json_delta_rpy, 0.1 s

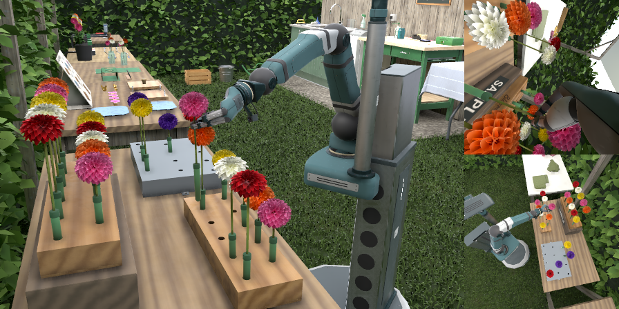R 213 685 268, 70 61 -37, -64 77 6, 0, tips 15 39 125, 16 54 126, 6 44 68. Base. Camera -477 1546 581, 53 -78 -34, -83 -56 1

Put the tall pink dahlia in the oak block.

{"arm": {"position": {"x": -10.7, "y": -2.9, "z": -8.6}, "rotation": {"roll": 0.0, "pitch": 0.0, "yaw": 0.9}}}
